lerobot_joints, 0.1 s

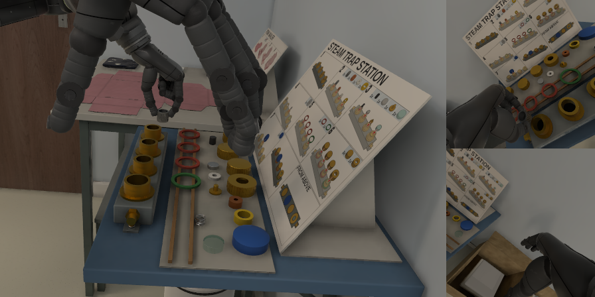R joints 105 61 -55 99 -101 104 -146, 472 -339 283, 0 0 -100, 100 0 0, 96, tips 15 -12 123, 21 106 124, 4 106 125, -13 107 122, -28 104 102. L joints 112 59 -99 120 68 -71 62, 482 219 92, 1 0 -100, -100 6 -1, 9, tips 15 -30 124, 15 -64 125, 6 -44 64, -9 -41 57, -22 -41 52. Torso joints 250. Base. Camera 478 -603 386, 15 90 -41, 99 -12 11
{"right_j1.pos": 105.3, "right_j2.pos": 60.6, "right_j3.pos": -54.9, "right_j4.pos": 99.3, "right_j5.pos": -100.7, "right_j6.pos": 103.6, "right_j7.pos": -146.5, "right_grip.pos": 100, "right_thumb_x.pos": 15.0, "right_thumb_y.pos": -12.0, "right_thumb_z.pos": 123.1, "right_index_x.pos": 21.1, "right_index_y.pos": 105.7, "right_index_z.pos": 124.2, "right_middle_x.pos": 4.0, "right_middle_y.pos": 106.3, "right_middle_z.pos": 125.3, "right_ring_x.pos": -12.5, "right_ring_y.pos": 106.7, "right_ring_z.pos": 121.6, "right_little_x.pos": -28.1, "right_little_y.pos": 104.4, "right_little_z.pos": 102.2, "left_j1.pos": 111.8, "left_j2.pos": 59.1, "left_j3.pos": -99.0, "left_j4.pos": 120.3, "left_j5.pos": 68.0, "left_j6.pos": -71.2, "left_j7.pos": 62.3, "left_grip.pos": 9, "left_thumb_x.pos": 14.9, "left_thumb_y.pos": -30.5, "left_thumb_z.pos": 124.0, "left_index_x.pos": 15.1, "left_index_y.pos": -64.0, "left_index_z.pos": 124.9, "left_middle_x.pos": 6.3, "left_middle_y.pos": -44.0, "left_middle_z.pos": 63.8, "left_ring_x.pos": -9.5, "left_ring_y.pos": -41.1, "left_ring_z.pos": 57.0, "left_little_x.pos": -21.5, "left_little_y.pos": -40.9, "left_little_z.pos": 51.5, "t1.pos": 250.0, "forward.pos": 0.0, "left.pos": 0.0, "turn_left.pos": 0.0}

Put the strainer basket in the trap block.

{"right_j1.pos": 105.7, "right_j2.pos": 60.4, "right_j3.pos": -54.8, "right_j4.pos": 99.1, "right_j5.pos": -100.6, "right_j6.pos": 104.0, "right_j7.pos": -146.5, "right_grip.pos": 100, "right_thumb_x.pos": 14.9, "right_thumb_y.pos": -12.0, "right_thumb_z.pos": 123.1, "right_index_x.pos": 21.1, "right_index_y.pos": 105.6, "right_index_z.pos": 124.3, "right_middle_x.pos": 3.9, "right_middle_y.pos": 106.3, "right_middle_z.pos": 125.3, "right_ring_x.pos": -12.6, "right_ring_y.pos": 106.7, "right_ring_z.pos": 121.6, "right_little_x.pos": -28.2, "right_little_y.pos": 104.3, "right_little_z.pos": 102.2, "left_j1.pos": 114.0, "left_j2.pos": 59.1, "left_j3.pos": -100.5, "left_j4.pos": 123.8, "left_j5.pos": 68.9, "left_j6.pos": -71.4, "left_j7.pos": 64.3, "left_grip.pos": 0, "left_thumb_x.pos": 16.3, "left_thumb_y.pos": -40.6, "left_thumb_z.pos": 121.3, "left_index_x.pos": 16.2, "left_index_y.pos": -55.2, "left_index_z.pos": 122.7, "left_middle_x.pos": 6.3, "left_middle_y.pos": -45.0, "left_middle_z.pos": 63.0, "left_ring_x.pos": -10.5, "left_ring_y.pos": -41.7, "left_ring_z.pos": 56.2, "left_little_x.pos": -21.5, "left_little_y.pos": -41.9, "left_little_z.pos": 50.7, "t1.pos": 247.7, "forward.pos": 0.1, "left.pos": 0.0, "turn_left.pos": 0.0}
